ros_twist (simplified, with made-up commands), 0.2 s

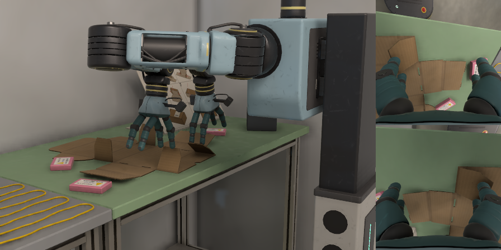R 383 -160 59, 1 -19 -98, -5 98 -19, 112, tips 19 -76 126, 19 78 124, -19 78 124, -19 -78 124. L 379 148 81, -1 19 -98, -5 98 19, 112, tips 19 76 125, 19 -76 125, -19 -74 126, -19 77 125. Base. Camera -431 1225 417, 53 -82 -20, -84 -54 0

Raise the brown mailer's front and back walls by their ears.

right_twist: {linear: {x: 0.022, y: -0.005, z: 0.115}, angular: {x: 0.11, y: -0.24, z: 0.03}}
right_gripper: {position: 0.112}
right_thumb: {thumb_x: 0.000, thumb_y: 0.041, thumb_z: 0.013}
right_index: {index_x: 0.000, index_y: -0.043, index_z: 0.021}
right_middle: {middle_x: 0.000, middle_y: -0.039, middle_z: 0.018}
right_ring: {ring_x: 0.000, ring_y: 0.043, ring_z: 0.019}
left_twist: {linear: {x: 0.226, y: -0.046, z: 0.071}, angular: {x: -0.35, y: 0.13, z: 0.02}}
left_gripper: {position: 0.112}
left_thumb: {thumb_x: 0.000, thumb_y: -0.043, thumb_z: 0.018}
left_index: {index_x: 0.000, index_y: 0.041, index_z: 0.014}
left_middle: {middle_x: 0.000, middle_y: 0.033, middle_z: 0.008}
left_ring: {ring_x: 0.000, ring_y: -0.027, ring_z: 0.010}
cmd_vel: {linear: {x: 0.000, y: 0.000}, angular: {z: 0.00}}
